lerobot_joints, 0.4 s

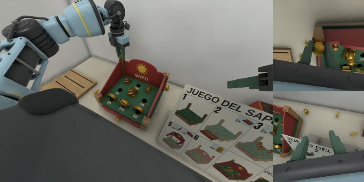R joints 110 42 -51 128 -103 101 53, 465 -145 326, 52 24 -82, 43 -90 0, 49. L joints 124 49 -89 80 -86 98 17, 574 352 211, 0 -1 -100, -25 -97 1, 26. Torso joints 411. Base. Camera 178 36 510, 55 29 -78, 47 -88 0
{"right_j1.pos": 110.1, "right_j2.pos": 41.9, "right_j3.pos": -51.0, "right_j4.pos": 127.9, "right_j5.pos": -102.7, "right_j6.pos": 101.1, "right_j7.pos": 52.6, "right_grip.pos": 45, "left_j1.pos": 124.1, "left_j2.pos": 49.4, "left_j3.pos": -89.1, "left_j4.pos": 80.3, "left_j5.pos": -85.6, "left_j6.pos": 97.6, "left_j7.pos": 16.5, "left_grip.pos": 24, "t1.pos": 410.8, "forward.pos": 0.0, "left.pos": 0.0, "turn_left.pos": 0.0}

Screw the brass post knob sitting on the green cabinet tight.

{"right_j1.pos": 110.1, "right_j2.pos": 41.9, "right_j3.pos": -51.0, "right_j4.pos": 127.9, "right_j5.pos": -102.7, "right_j6.pos": 101.1, "right_j7.pos": 52.6, "right_grip.pos": 45, "left_j1.pos": 123.9, "left_j2.pos": 49.2, "left_j3.pos": -88.8, "left_j4.pos": 80.2, "left_j5.pos": -85.8, "left_j6.pos": 97.8, "left_j7.pos": 9.1, "left_grip.pos": 21, "t1.pos": 410.8, "forward.pos": 0.1, "left.pos": 0.0, "turn_left.pos": 0.0}
